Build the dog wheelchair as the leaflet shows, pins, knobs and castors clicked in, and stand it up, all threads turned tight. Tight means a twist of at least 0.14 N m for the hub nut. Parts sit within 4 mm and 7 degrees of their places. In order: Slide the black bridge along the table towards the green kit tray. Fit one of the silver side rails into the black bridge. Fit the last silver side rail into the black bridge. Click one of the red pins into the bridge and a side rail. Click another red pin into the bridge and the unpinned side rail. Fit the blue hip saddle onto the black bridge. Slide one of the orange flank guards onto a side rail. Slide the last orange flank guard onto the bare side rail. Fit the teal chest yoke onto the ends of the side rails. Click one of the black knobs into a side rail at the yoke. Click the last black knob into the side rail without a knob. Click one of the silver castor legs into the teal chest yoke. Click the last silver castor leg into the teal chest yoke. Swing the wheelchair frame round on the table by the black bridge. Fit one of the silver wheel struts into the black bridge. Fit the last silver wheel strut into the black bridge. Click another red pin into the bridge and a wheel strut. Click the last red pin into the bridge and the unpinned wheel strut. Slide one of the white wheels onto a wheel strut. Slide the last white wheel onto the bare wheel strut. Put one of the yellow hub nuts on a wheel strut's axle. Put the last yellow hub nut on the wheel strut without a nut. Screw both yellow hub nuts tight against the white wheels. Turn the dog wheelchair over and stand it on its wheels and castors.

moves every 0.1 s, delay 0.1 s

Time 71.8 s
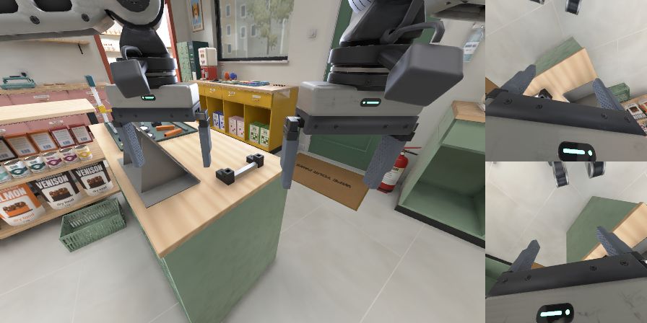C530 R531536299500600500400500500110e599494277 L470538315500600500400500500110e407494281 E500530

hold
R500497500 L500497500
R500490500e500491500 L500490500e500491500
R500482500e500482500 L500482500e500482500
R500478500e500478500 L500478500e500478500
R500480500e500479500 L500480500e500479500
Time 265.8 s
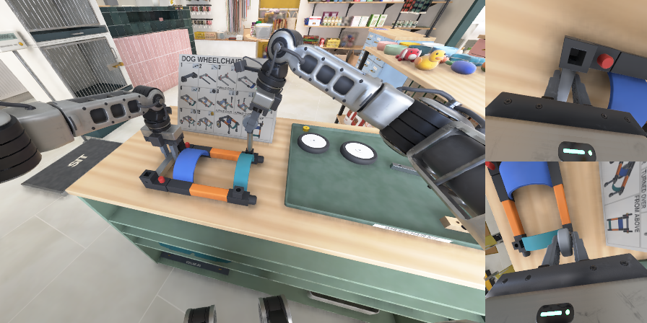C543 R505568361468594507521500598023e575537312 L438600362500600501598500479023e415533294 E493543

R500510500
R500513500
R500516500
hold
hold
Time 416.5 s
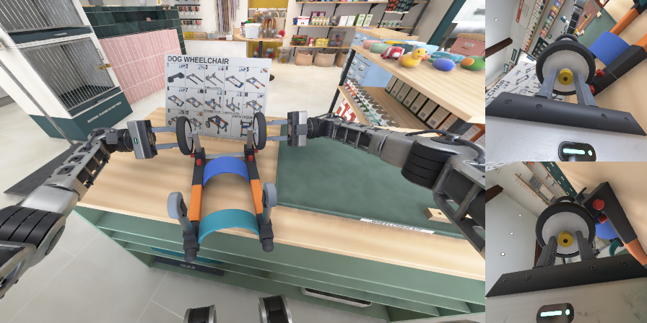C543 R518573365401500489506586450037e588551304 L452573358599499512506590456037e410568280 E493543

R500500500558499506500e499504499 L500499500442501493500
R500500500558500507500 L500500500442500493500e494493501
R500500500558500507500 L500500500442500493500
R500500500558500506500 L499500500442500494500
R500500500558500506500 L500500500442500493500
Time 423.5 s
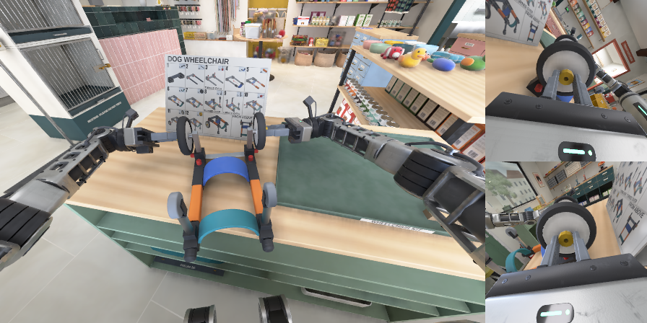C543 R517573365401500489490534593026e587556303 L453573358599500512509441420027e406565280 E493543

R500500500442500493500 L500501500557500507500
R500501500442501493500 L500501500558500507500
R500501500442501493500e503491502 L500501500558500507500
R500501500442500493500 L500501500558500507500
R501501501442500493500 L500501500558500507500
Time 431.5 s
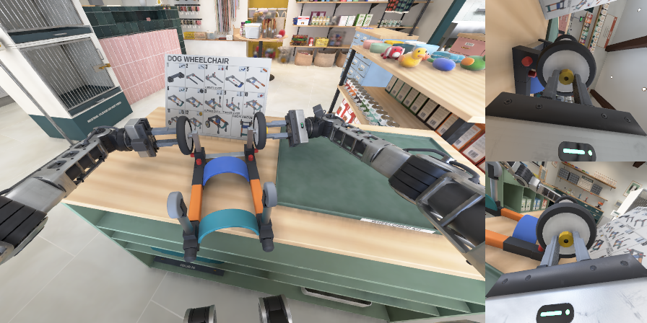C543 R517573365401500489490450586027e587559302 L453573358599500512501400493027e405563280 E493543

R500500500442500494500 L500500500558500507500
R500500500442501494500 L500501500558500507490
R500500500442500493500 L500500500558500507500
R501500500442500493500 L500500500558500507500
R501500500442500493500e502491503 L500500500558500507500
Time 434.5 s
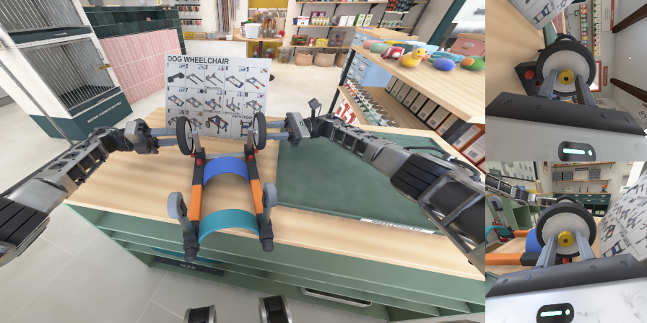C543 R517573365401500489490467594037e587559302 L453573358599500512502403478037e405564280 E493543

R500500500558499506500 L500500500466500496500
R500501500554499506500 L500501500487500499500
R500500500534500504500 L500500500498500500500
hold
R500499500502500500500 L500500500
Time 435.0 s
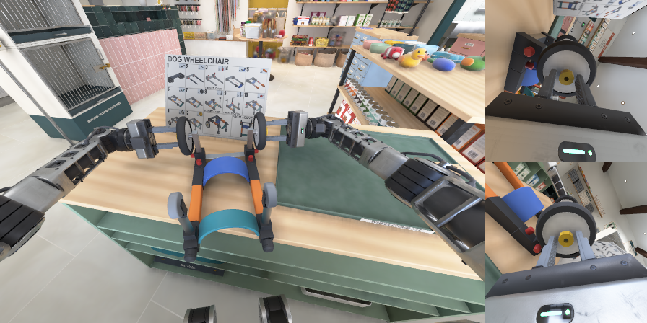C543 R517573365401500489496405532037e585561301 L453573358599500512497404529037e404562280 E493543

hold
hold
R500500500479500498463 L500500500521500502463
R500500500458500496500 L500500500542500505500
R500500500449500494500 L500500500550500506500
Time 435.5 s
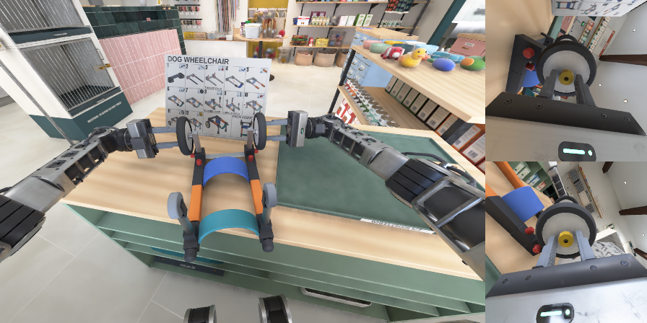C543 R517573365401500489495408538027e585561301 L453573358599500512498402518027e405563280 E493543

R500500500449500494500e504492502 L500500500550500506500
R500500500449501494500 L500500500550500506500
R500500500449501494500 L500500500551500506500
R500500500449500494500 L500500500551500506500
R501500500449500494500 L500501500550500506500
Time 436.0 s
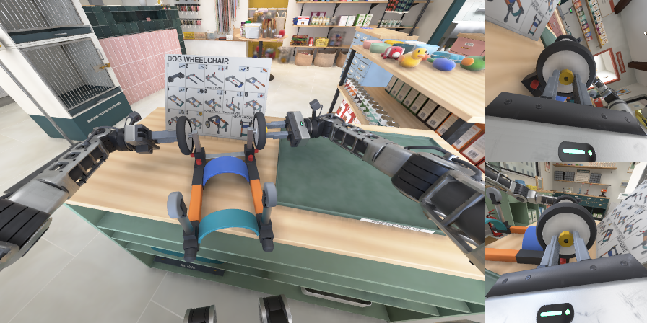C543 R517573365401500489490468594027e587558302 L453573358599500512507421439027e406565280 E493543

R501501500448500494500 L499501500550500506500
R501501500448500494500e502491502 L499500500551500507500
R500500500449500494500 L500500500551500507500
R500500500449501493500 L500500500547500506500
R500500500449500494500 L500500500530500503500
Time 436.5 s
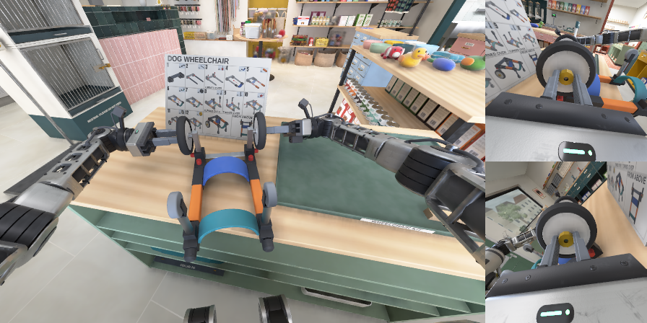C543 R517573365401500489492566575027e588554303 L453573358599500512512513402026e408567280 E493543

R500500500452500495500
R500500500469500496500
R500500500487500498500
hold
hold
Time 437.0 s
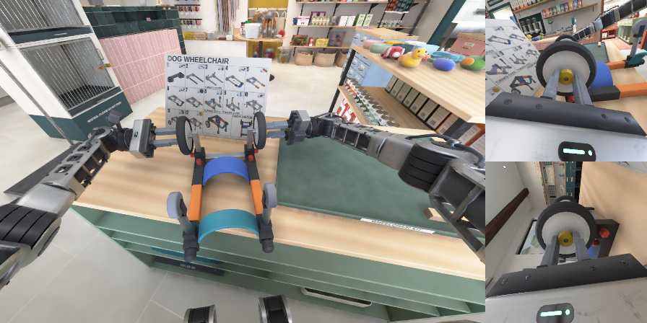C543 R517573365401501488498598520027e588552304 L453573358599500512511539408026e409567280 E493543

R500500500477501497500 L500500500522500503500
R500500500456501495500 L500500500543500505500
R500500500447500494500 L500500500552500506500
R501501500450500494500e499492503 L500500500549500506500
R501500500468500496500 L500500500532500504500
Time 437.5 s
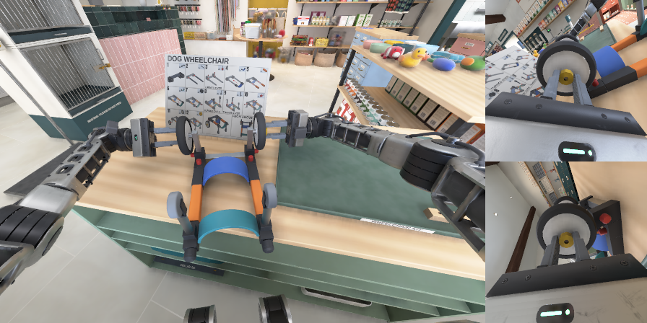C543 R517573365401500489504595471027e588551304 L453573358599500512508578438026e410568280 E493543

R500500500488500498500
R500500500497500499500
hold
hold
R500500500500500500510 L500500500502500500511
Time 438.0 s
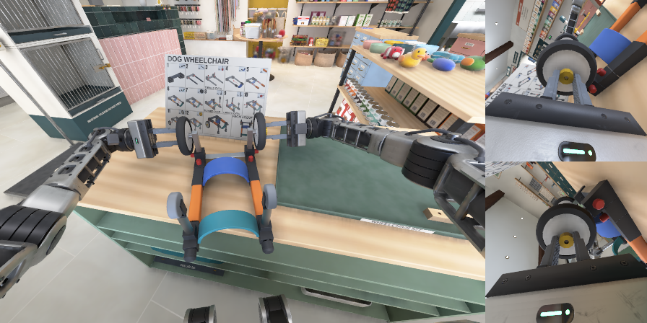C543 R517573365401501489507583445027e588550305 L453573358599500512505592461026e410568280 E493543

hold
hold
R500500500
R500500500503500500500 L500500500497500500500
R500500500519500502500 L500500500480500498500
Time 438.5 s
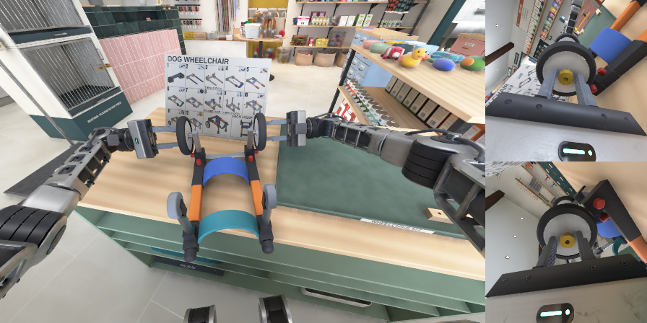C543 R517573365401501489507583445037e588550305 L453573358599500512505592462037e410568280 E493543

R500500500537499504500 L500500500463500496500
R500500500546499505500 L500500500454500495500
R500500500548500506500 L500500500452500494500
R500501500548500506500 L500500500452500494500
R500500501548500505500 L500500500453500495500
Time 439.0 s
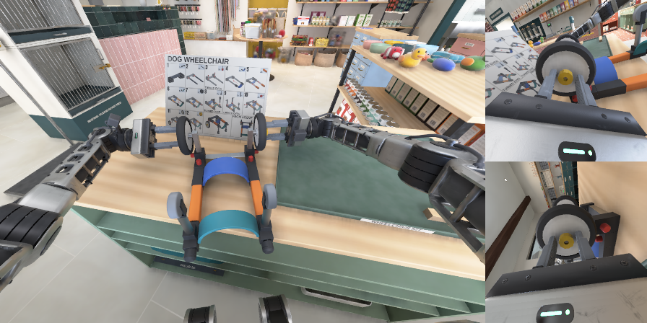C543 R517573365401500489499599513037e588552304 L453573358599500512511544411037e409568280 E493543

R500500500547500505500e501502499 L499499500453500495500
R500499500547500505500 L500500500452500494500
R500500500548500505500 L500501500452500494500
R500500500545499505500 L500500500456500495500
R500500500528499504500 L500500500472500497500
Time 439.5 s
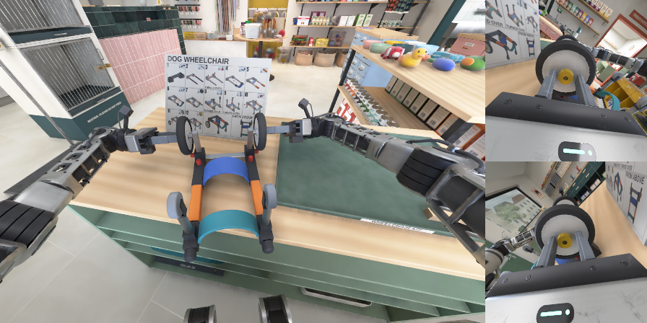C543 R517573365401501489491552585037e588555303 L453573358599500512510458410037e408566280 E493543

L500500500
hold
hold
R500500500482500498463 L500500500518500502463
R500500500464501495500 L500500500536500504500
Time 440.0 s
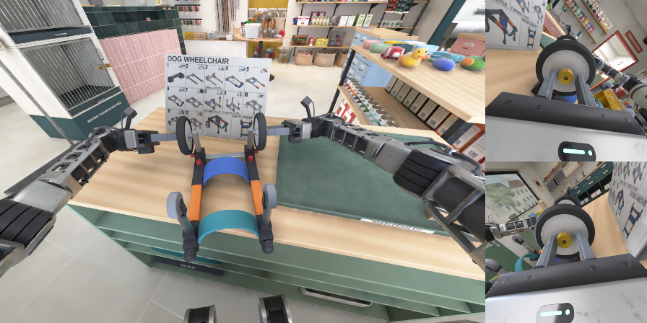C543 R517573365401500488490540591037e587556303 L453573358599500512510446416037e407565280 E493543

R500501500456501494500 L500500500544500505500
R500500500454500495500 L500500500545500505500
R500501500454500495500e500492503 L500500500545499505500
R500500500458501495500 L500500500542499505500
R500500500473501497500 L500500500527500504500
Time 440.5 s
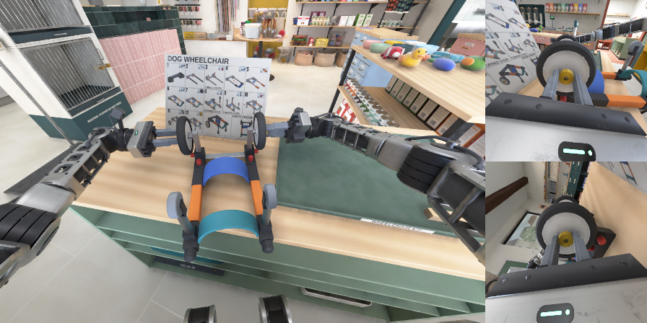C543 R517573365401501488497594535027e588553304 L453573358599500512512523403027e408567280 E493543

L501500500511500502500
hold
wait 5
L501500501
hold
hold
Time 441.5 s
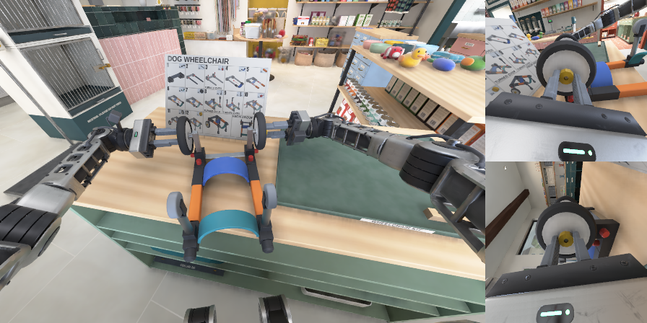C543 R517573365401500489498598520027e588552304 L453573358599501512511538408026e409567280 E493543

hold
R500500500477500497500 L500500500522500502500
R500500500455500495500 L500500500544500505500
R500500501447500494500 L500500501553500506500
R501501501451500494500 L500500500550500506500
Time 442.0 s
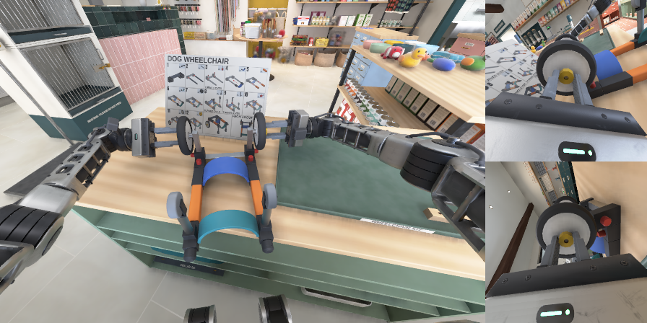C543 R517573365401500489503598479026e588551304 L453573358599500512508571431028e409568280 E493543

R500500500468500496500 L500500500532500504500
R500500500487500498500 L500500500513500501500
hold
hold
R500500500500500500540 L501500500501500500540
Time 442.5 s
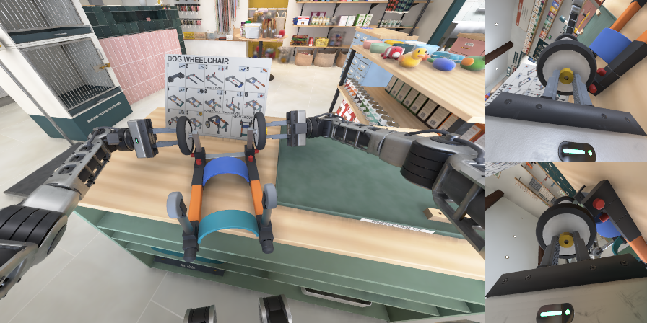C543 R517573365401501488507583445027e588550305 L453573358599500512505592462026e410568280 E493543

R500500500500500500540 L500500500501500500540
R500500500500500500540 L500500500501500500540
R500500500500500500526 L500500500501500500512
hold
hold
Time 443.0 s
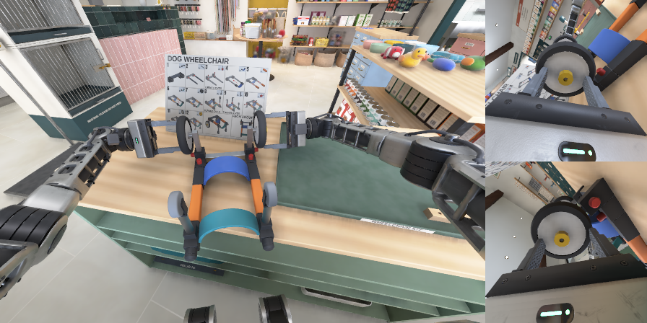C543 R517573365401501488507583445085e588550305 L453573358599500512505593462068e411568280 E493543

hold
hold
R501498501
R504497501 L497499499
R508495501 L493497499
R514494501 L486494498
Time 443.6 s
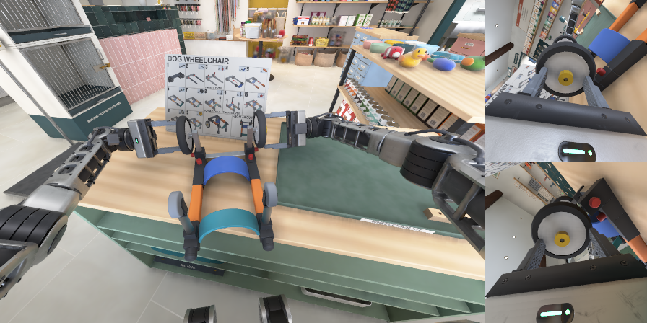C543 R517573365401501488507583445086e588550305 L453573358599500512505593463068e410568280 E493543

R518491501 L481491498499500500500
R520480500502497499500 L477486495493501500500
R516468498505494497500 L478482493486503499500
R504455494509491496500e503470503 L483483492478504499500
R493448490513488495500 L490484491473504499500
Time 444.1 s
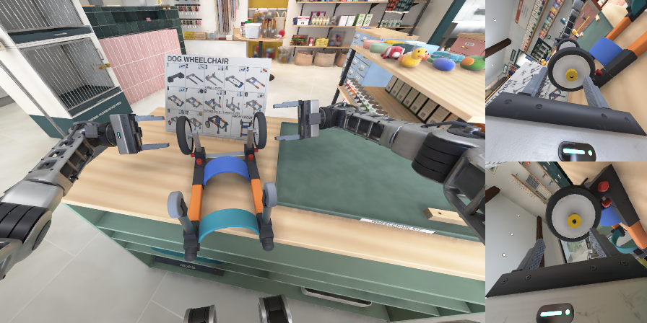C543 R526563365401503484511585448086e591545304 L443567356599500510504588453068e406564280 E493543

R486448486516485494500 L494484491471504499500
R483455484518483493500 L495485492471504499500
R483467484519481492500 L495485492471504500500
R483479484520480492500 L494484492471504501500
R482487483520480492500 L494484492471503501500
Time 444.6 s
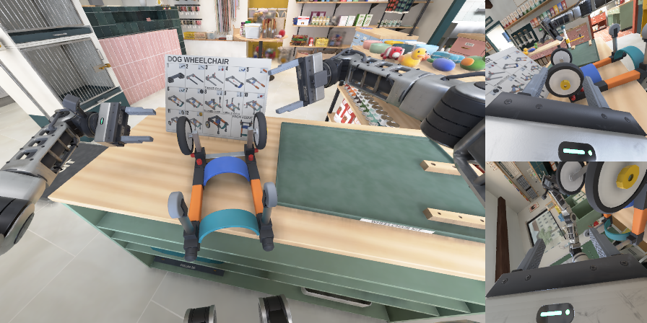C543 R520539358411523461531593481086e584528309 L439559351600502502500553415068e402559280 E493543

R483492484521481492500 L495485493471503501500
R484496485521481492500 L495485493471503501500
R484499485520480491500 L495484493471503501500
R483501486520480491500 L494484492471503502500
R483503488521480492500 L494484493471503502500
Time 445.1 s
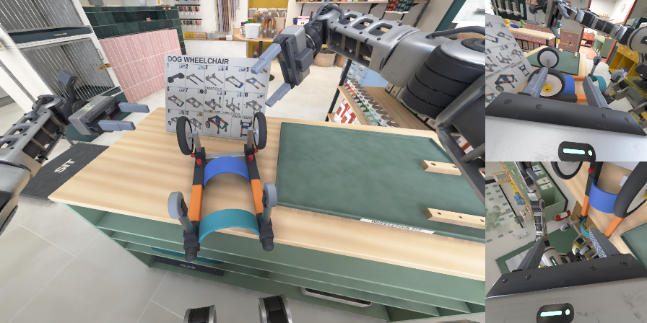C543 R511535350434553447543585530086e571517312 L436550347600503494494501400068e400554281 E493543

R484505489521480492500 L494485493471502502500
R484507490520480492500 L495485493471502503500
R484509491520481491500e486482496 L494484493471502503500e493489498
R484511492521481491500e488482495 L494484494471501503500
R484514492521481492500e491484495 L494485493471501503500
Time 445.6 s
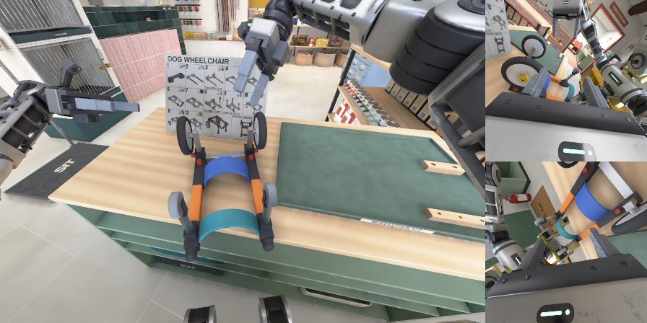C543 R502539344464581454535558574086e562508311 L433542343599503488492449414068e397548281 E493543

R483518493520480492500e491489495 L495484493471502503500
R484524494520480492500 L494484494471502504500
R483530494520481492500 L494484494471501504500
R484539494519482492500 L495485493471501504500
R485546494518484493500 L495485493471501503500
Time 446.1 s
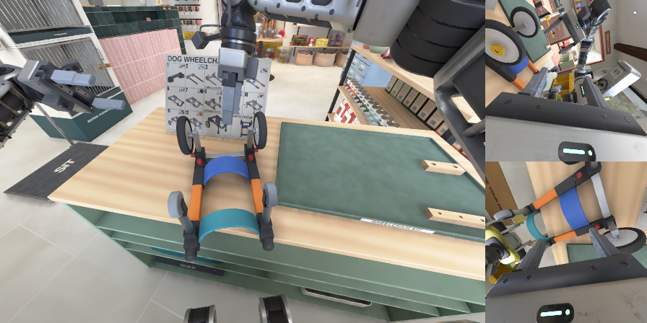C543 R493550340490597480509521597086e557502309 L430533340599502485495412453068e395543280 E493543

R489546495513488495500 L495486494473501503500
R493540497508492497500 L496487495477501503500
R496530499504496499500 L497491496483501503500
R499520499 L498494498489501502500
R500510500 L499497499
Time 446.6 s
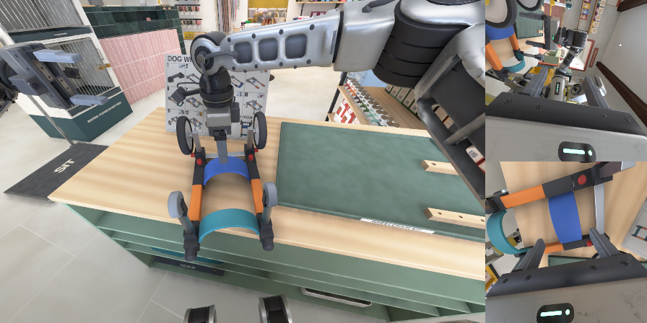C543 R488571338501600500489500599086e554507311 L427526337598501482500400496068e393540279 E493543

hold
R500500500
hold
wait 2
R500503501
R500508501
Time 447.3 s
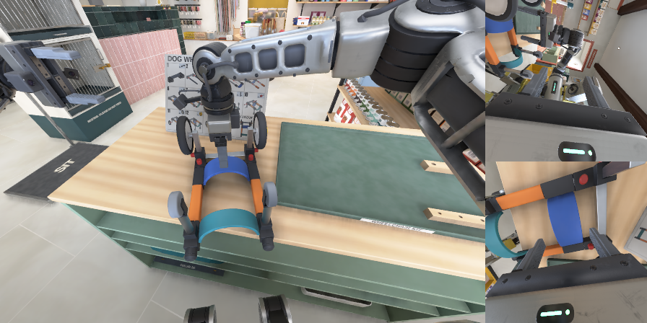C543 R488574338500600500490500599086e554508311 L427525336598500482500400500068e393540279 E493543

R500516501501499500500
R500522501
R500524501e497508502
R500523500
R500518500
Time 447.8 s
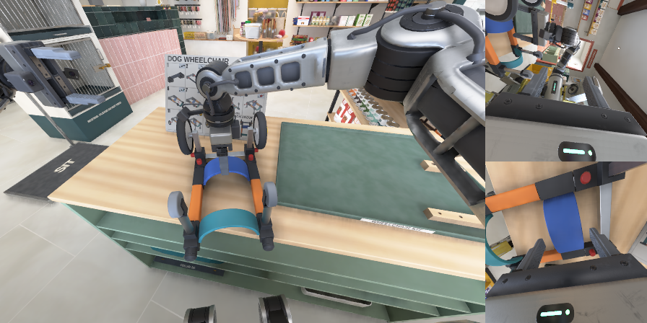C543 R488583338500600501489499599086e553511312 L427525336598500482500400500068e393540279 E493543

R501513500
R500507500
hold
R500500500
hold
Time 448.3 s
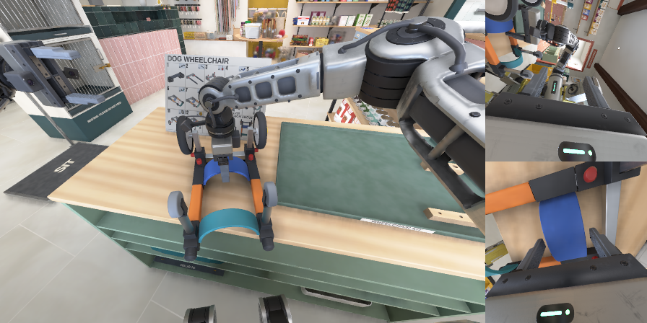C543 R488589338500600501489499599086e552514313 L427525336598500482500400500068e393539279 E493543

R500500500500500500460
R500500500500500500460
R500500500500500500460
R500500500500500500490
R500500500500500500490
R500500500500500500490
R500499500
R500494500
R500487500
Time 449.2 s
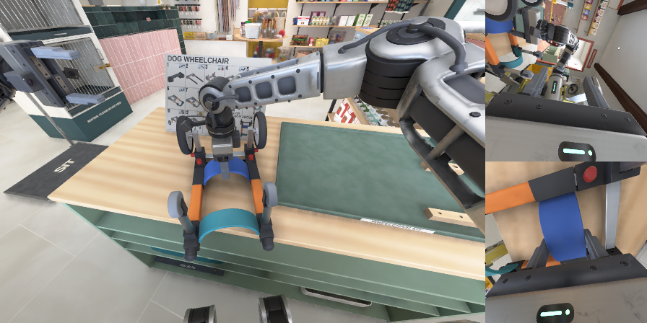C543 R488589338500600501489499599063e552514313 L427525336598500482500400500068e393539279 E493543

R500479500497503500500
R499473500493508501500
R499469501490513501500
R499471501487516501500
R498476500486517502500
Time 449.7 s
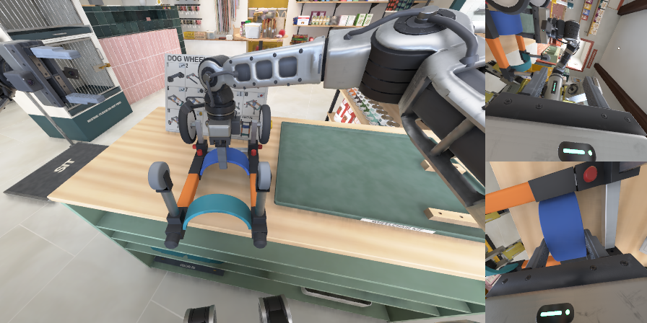C543 R488578338499599489503511599063e552512312 L427525336598500482500400500068e393539279 E493543

R498482500485518503500
R498483500485518504500
R498484501486518505500
R498486501486517506500
R498487501486517506500
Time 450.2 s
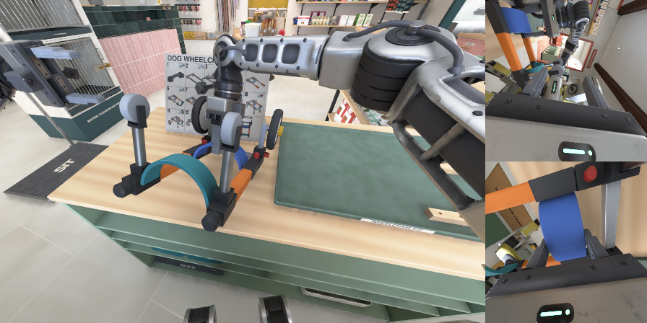C543 R487570339484592464534539586063e551515313 L427525336598500482500400500068e393539279 E493543

R497488501486518507500
R497488501487518508500
R498489502488518510500
R497489502489518511500
R497490502489518511500
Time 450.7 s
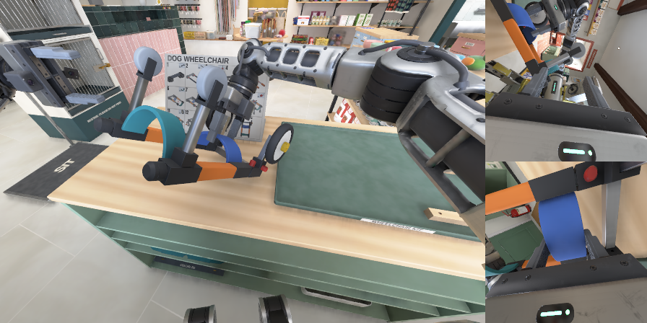C543 R485566339460579453550562561063e558521314 L427525336598500482500400500068e393539279 E493543

R497491502489517512500
R498492503490517513500e529512496
R498492504491517514500e530512494
R497493504492518514500e531513492
R498494504493518514500e530515491 L501500500
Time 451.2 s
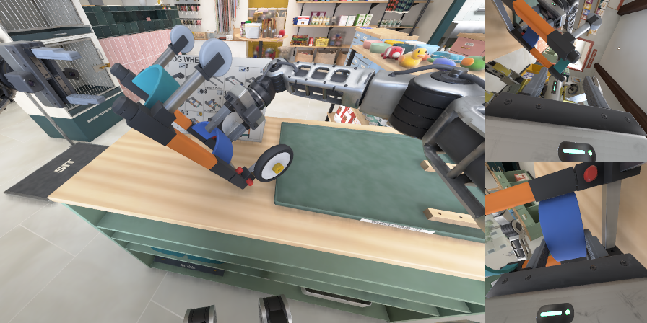C543 R483563341426555461548584527063e574527312 L427526336598500482500400500068e393540279 E493543

R498493504494517515500e529516489 L506498501
R498491504495517516500 L513496504
R498490504496518516500 L525492509
R499490504498518516500 L536489514
R499492504499517516500 L546486518500499499500
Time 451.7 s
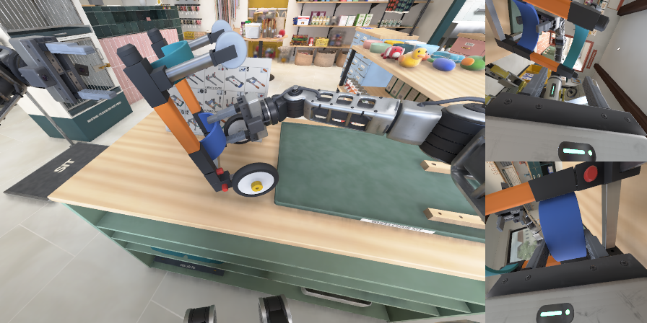C543 R482560344406531484530595506063e589537307 L433524339598500482500400500068e395540280 E493543

R499495504500516516500 L550485519
R499497504500514514500 L548486518
R500498503500512511500 L542487516
R500498502500509508500 L530491512
R500498500501505505500 L518494507
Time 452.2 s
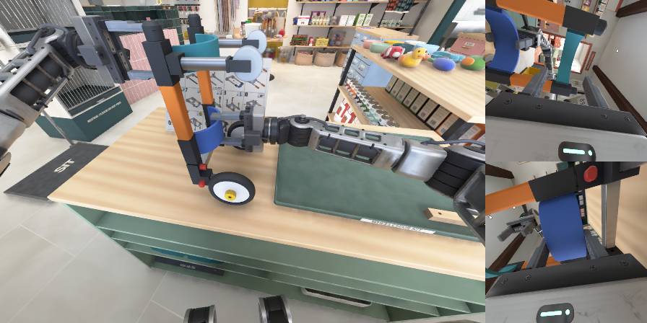C543 R481560346401504515504600499063e596551299 L459516349598500482500400500068e405537289 E493543

R500497500501502503500 L507497502
L502499500
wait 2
L500499499
hold
R500496499
hold
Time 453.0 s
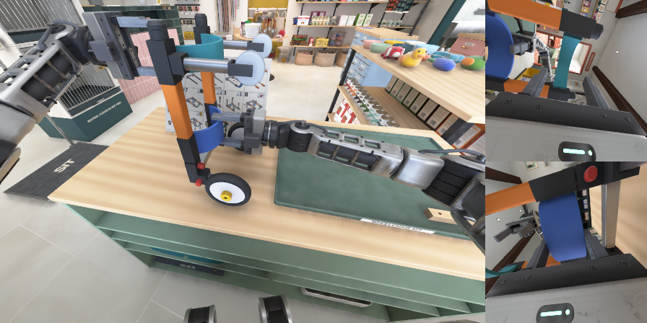C543 R482560347402501518501600500063e596555297 L462515350598499482500400500068e408536291 E493543

hold
hold
L506500498
R500497499 L513500496
L524499494501501501500
